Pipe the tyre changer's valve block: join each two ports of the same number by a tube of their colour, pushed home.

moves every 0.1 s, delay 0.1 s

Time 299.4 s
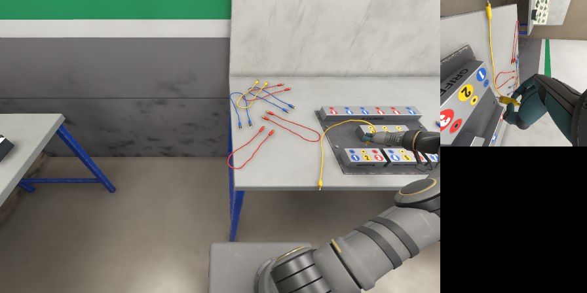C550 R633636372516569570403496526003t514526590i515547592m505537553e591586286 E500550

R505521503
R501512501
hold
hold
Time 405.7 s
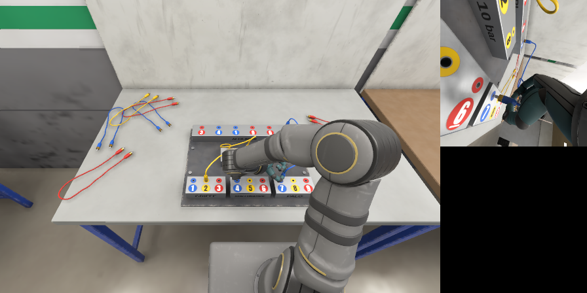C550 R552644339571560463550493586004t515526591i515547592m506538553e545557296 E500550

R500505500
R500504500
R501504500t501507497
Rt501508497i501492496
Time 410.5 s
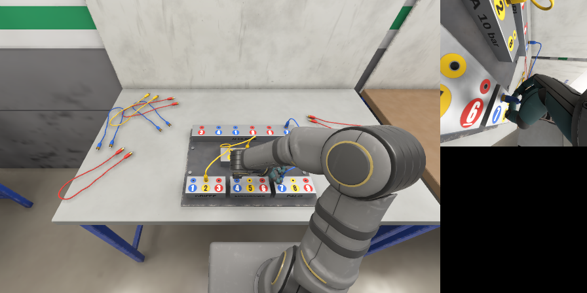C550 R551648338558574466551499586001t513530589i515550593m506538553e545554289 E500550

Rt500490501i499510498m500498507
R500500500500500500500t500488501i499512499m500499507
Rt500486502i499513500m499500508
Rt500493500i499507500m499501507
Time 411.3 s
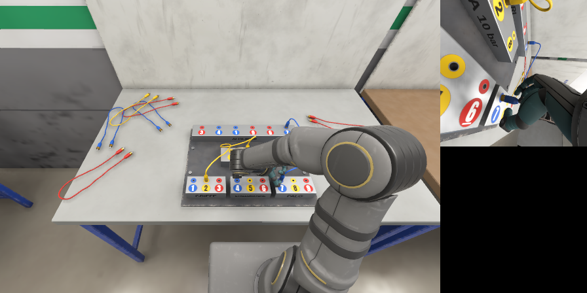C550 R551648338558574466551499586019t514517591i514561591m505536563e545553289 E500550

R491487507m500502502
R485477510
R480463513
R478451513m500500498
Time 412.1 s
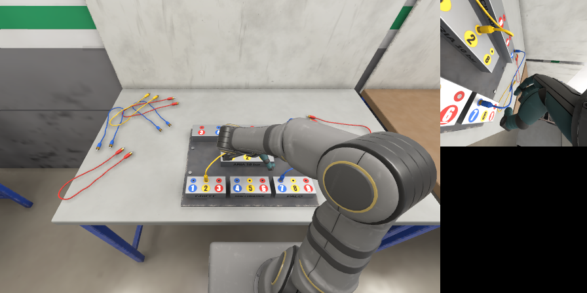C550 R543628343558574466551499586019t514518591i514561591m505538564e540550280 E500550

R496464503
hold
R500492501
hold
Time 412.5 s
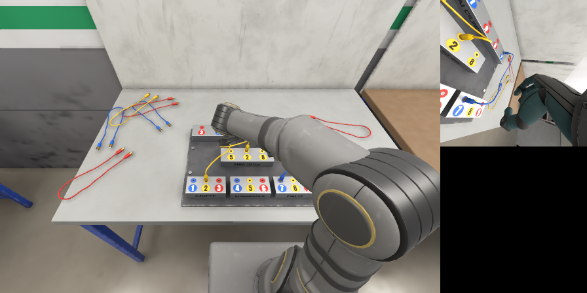C550 R541615344558574466551499586018t514518591i514561591m505537562e536548273 E500550

hold
hold
R509490504502504503500
R519482510505509507500
R538480520509515512500
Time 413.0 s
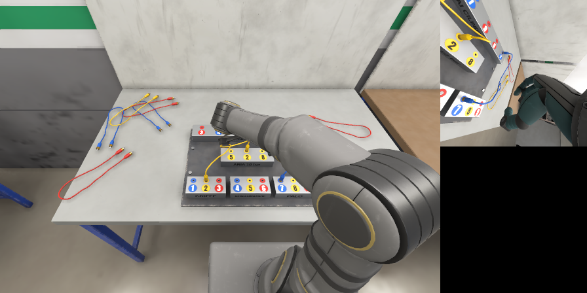C550 R541614344558574466552499586018t514518591i514561591m505537562e535548272 E500550

R554486528512520516500
R566493534516524518500
R570497535518527519500
R569498534520528518500
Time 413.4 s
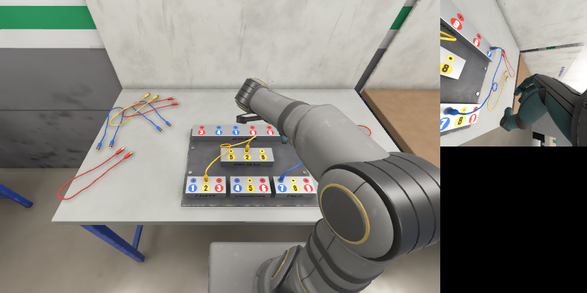C550 R556610353536587466569499572018t514518591i514561591m505537562e540548275 E500550

R567499532522528517500e532508519
R564501530524527515500
R561504529525527513500
R559510527526527511500
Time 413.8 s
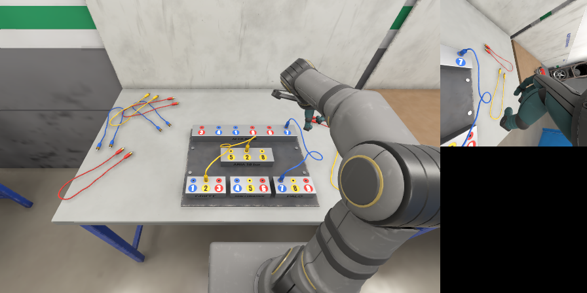C550 R575610363511598481588500548018t514518591i514561591m505537562e549551280 E500550

R556516526526528509500
R554523524527528508500
R551529522527528506500
R547537520528528504500
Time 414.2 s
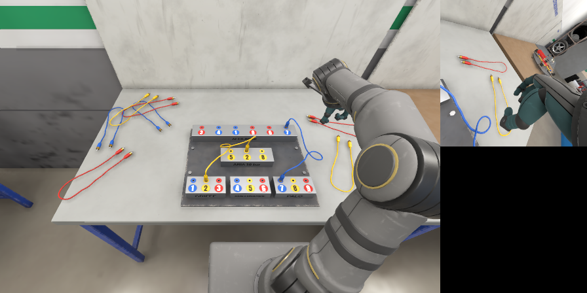C550 R590614371499600504597500524018t514518591i514561591m505537562e555554284 E500550

R545543519528527501500
R543549518528527499500
R542553518528527497500
R541557519527527495500
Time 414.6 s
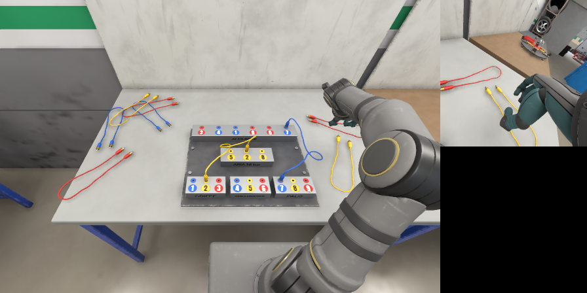C550 R605625378502595532600500494018t514518591i514561591m505537562e561558289 E500550

R541559520525525494500
R537557520521522493500
R531552520517517494500
R523543518511511495500
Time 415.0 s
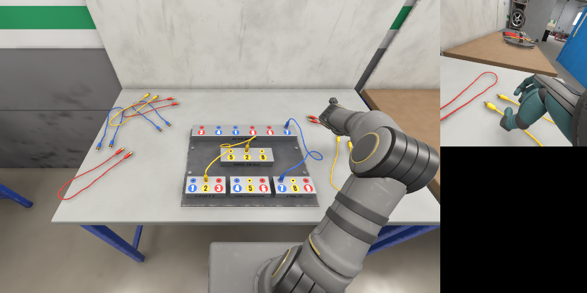C550 R619643384518582554594501467018t514518591i514561591m505537562e566568300 E500550

R515534515
R508522510
R504512505501501499500
hold
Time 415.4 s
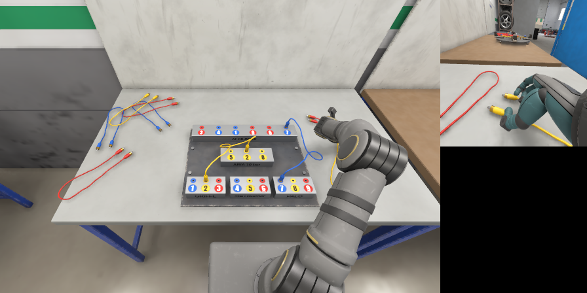C550 R625655389527576559591500458018t514518591i514561591m505537562e568579308 E500550

hold
hold
hold
R502505506500499500500
R504511511
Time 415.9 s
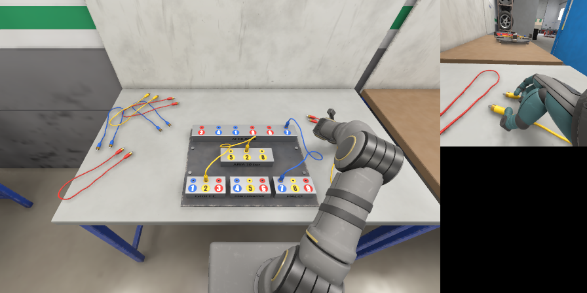C550 R625656390528576559591500458018t514518591i514561591m505537562e568580309 E500550

R505518514501498500500
R505521513501498500500
R503520509
R502517505
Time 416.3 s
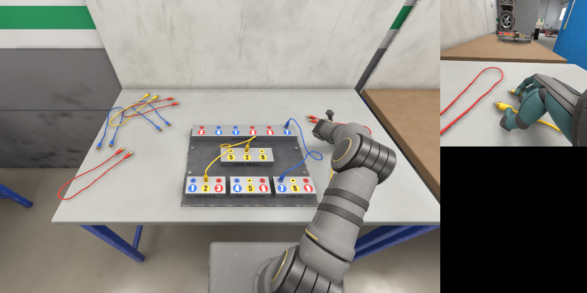C550 R627660393527576560591500459018t514518591i514561591m505537562e569584311 E500550

R501511502
R500507501
hold
Rt500503500i500498500
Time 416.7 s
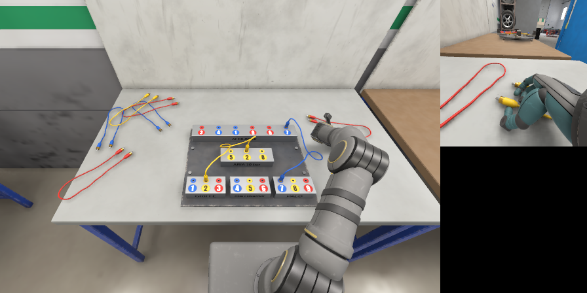C550 R627664395526575560592500460018t514518590i514561591m505537562e570588313 E500550

R500501500t500505500i500495500
hold
Ri500495500
Rt500502500i500496500
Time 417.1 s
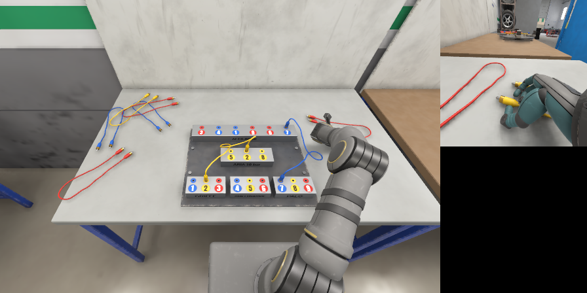C550 R627664395526575560592501460013t514522590i514557591m505537562e570588313 E500550

Ri501496500
Rt500502500i501495500
Rt500503500
Rt500504500i500496500
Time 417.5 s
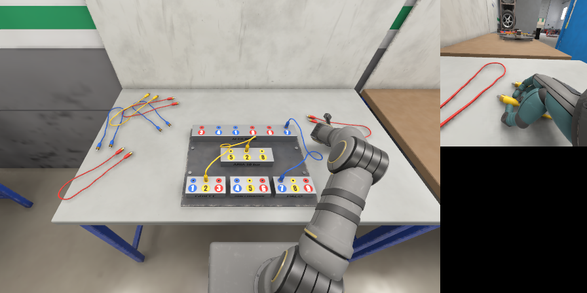C550 R627664395526575560592501460009t515524590i515553591m505537562e570588313 E500550

Ri500496500
Rt499502500i500496500
Rt499501499i500498499
Rt500506497i501494497m500500498
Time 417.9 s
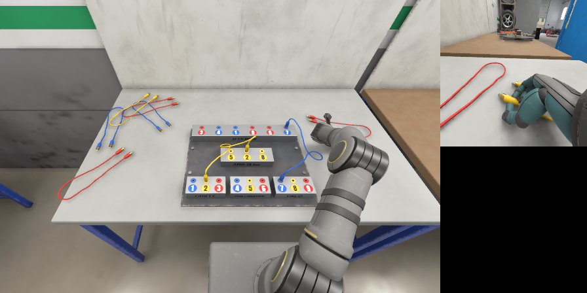C550 R627664395526575560591500460005t515526591i515549592m505537562e570588313 E500550

Rt501511495i502490494m500500497
R500499500t501512495i502489494
R500492500t500508497i501493497m500500497
R500484500t500505498i501495498
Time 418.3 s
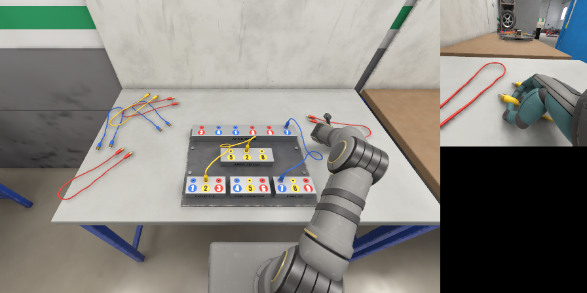C550 R627664395526575560592501460003t515527590i515548591m505537560e570588313 E500550

R500471500m500500497
R500462500
R500458500m500500497
R500460500
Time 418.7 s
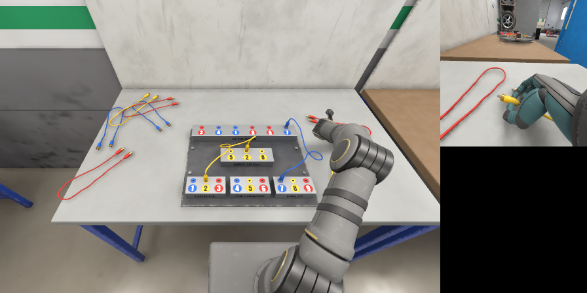C550 R627658395526575560591501460003t514527590i516548591m505537557e569584311 E500550

R500471500
Rm501500498
hold
hold
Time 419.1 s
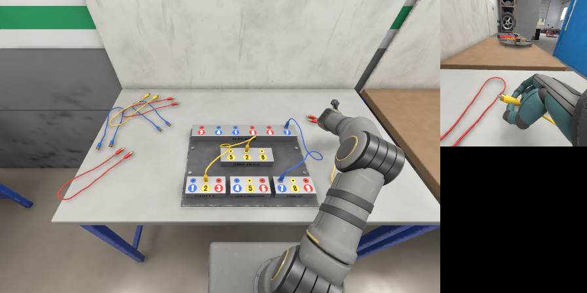C550 R627648395526575560592501460003t514527590i516548591m505537554e568579308 E500550

Rm500501499
hold
hold
B494505500
B483515500
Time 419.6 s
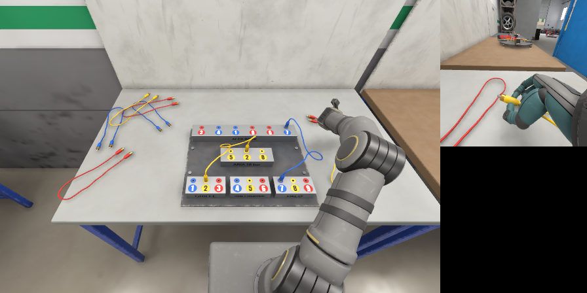C550 R627647395526575560592501460004t514527590i516548591m506538553e568579308 E500550

R499498499 B471526501
B461534501
B456539501
B454540500
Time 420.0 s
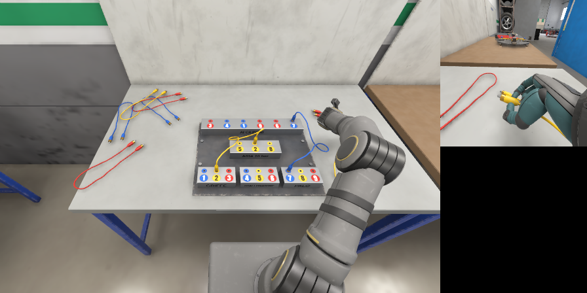C550 R627647395526575560591501460004t514527590i516548591m506538553e568579308 E500550

B457538501
B464532501
B474524501
B485513500
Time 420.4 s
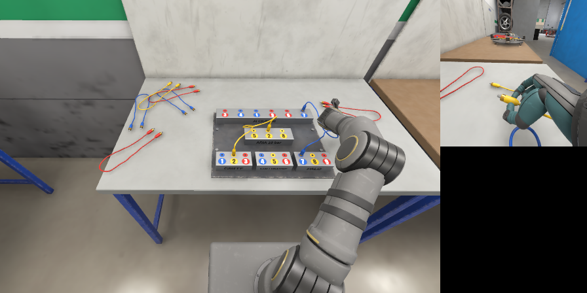C550 R627647395526575561591500460004t514527590i516548591m506538553e570579310 E500550

hold
hold
hold
hold
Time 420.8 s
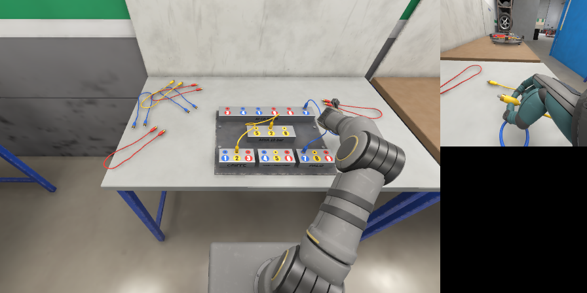C550 R627647395526575560592501460004t514527590i516548591m506538553e568579308 E500550

hold
hold
R500497500
R499484500498497501500
R499469499494493502500
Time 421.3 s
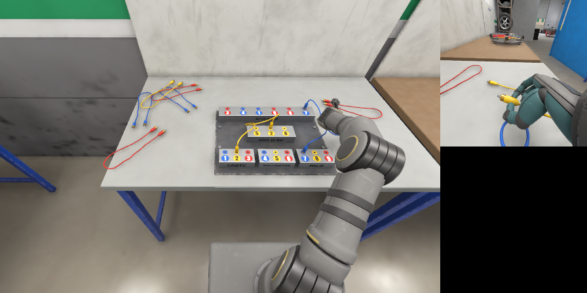C550 R627647395526575560592501460004t514527590i516548591m506538553e568579308 E500550

R498457498488485504500
R497451497482478505500
R496451497478473505500
R495453497476471504500
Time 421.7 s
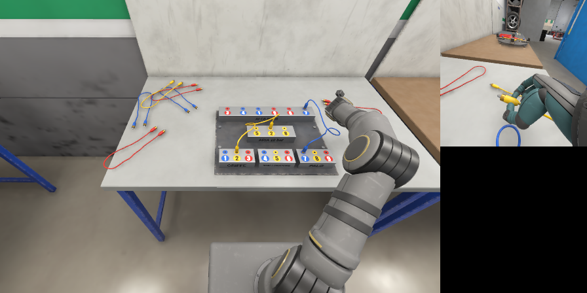C550 R626635394514583553597500474004t514527590i516548591m506538553e570573302 E500550

R494456497475470502500
R493460497475469501500
R490463495475469498500
R487467494475469497500
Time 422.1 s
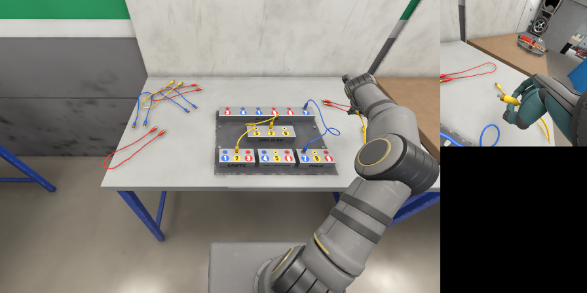C550 R624623393500594535600500501004t514527590i516548591m506538553e572573300 E500550

R483471491475470494500
R479475489476470492500
R476480487476470490500
R474484485477470488500
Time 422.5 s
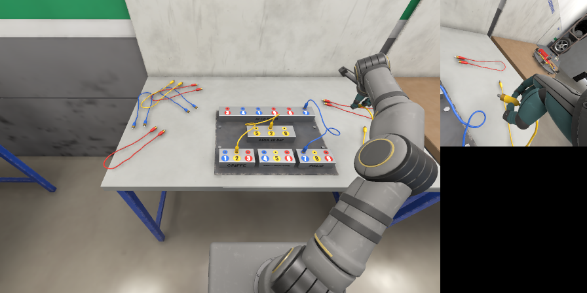C550 R619614390498600509595499533004t514527590i516548591m506538553e571572300 E500550

R472489484478470486500
R471493483479470485500
R470497483481470484500
R469500482482470482500
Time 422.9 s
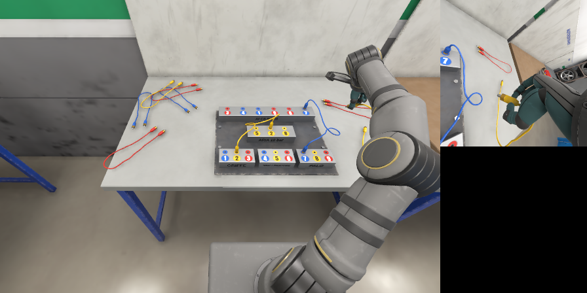C550 R610610383515598484577499564004t514527590i516548591m506538553e567565294 E500550

R468503481484470481500
R467506480485470479500
R468511479487471478500
R469517479489470478500
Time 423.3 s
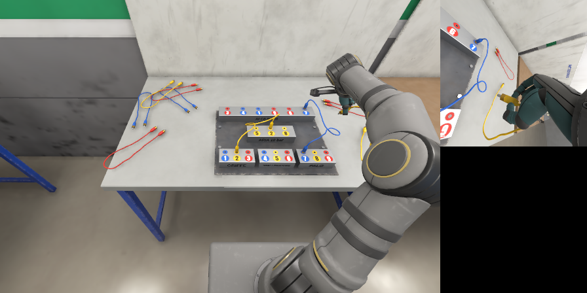C550 R601610378541588477552498586004t514527590i516548591m506538553e560557286 E500550

R472526480491471477500
R476534483493471477500
R482545486494472477500
R488553490496473479500
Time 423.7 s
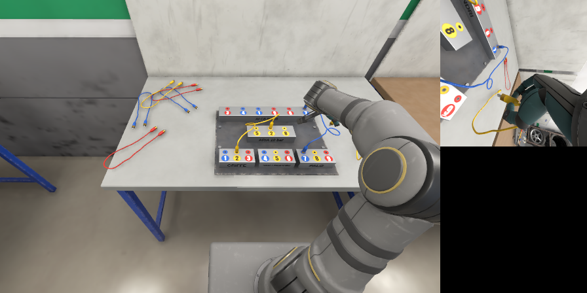C550 R594617372568572487523497597004t514527590i516548591m506538553e553552280 E500550

R491558494497480485500
R494557497
R496550499
R498541500e523517520
